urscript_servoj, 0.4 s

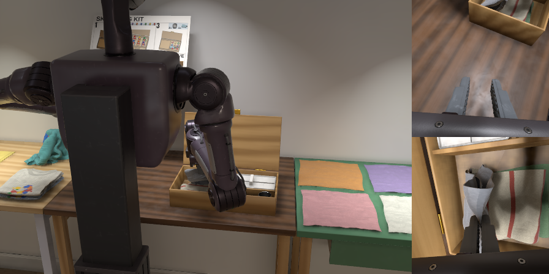R joints -2 11 -26 111 14 -85 104, 473 -122 95, 36 0 -93, -93 1 -36, 3. L joints 42 74 -68 113 -39 7 48, 435 182 143, 22 -63 -74, -94 -33 0, 29. Torso joints 820. Base. Camera -1002 -407 814, 92 16 -36, 17 -98 -1
servoj([-0.0431, 0.1883, -0.4492, 1.9307, 0.2425, -1.4751, 1.8194]) # right
rq_move(248) # right
servoj([0.7312, 1.2928, -1.1799, 1.9680, -0.6844, 0.1231, 0.8438]) # left
rq_move(189) # left
set_torso([0.820])
set_base([0.000, 0.000, 0.0000])

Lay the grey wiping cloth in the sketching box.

servoj([-0.1383, 0.2564, -0.4974, 1.9711, 0.2806, -1.3707, 1.8513]) # right
rq_move(255) # right
set_base([0.000, 0.000, -0.0004])
